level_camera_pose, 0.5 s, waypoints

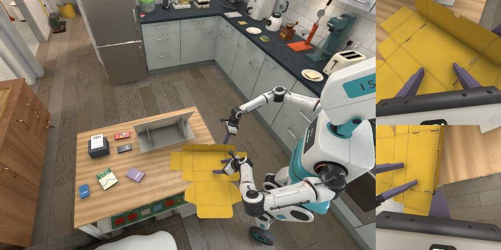R 288 1093 753, -19 93 -32, 1 33 95, 0. L 236 1134 597, -43 83 36, 65 0 76, 89. Base. Camera 1913, 2 76 65, 100 -2 0
R572773438481593468501533595000 L559784399457583536565500576089 B500500500

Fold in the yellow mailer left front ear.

R591777436476589461501541591000 L559786399459584536565500576090
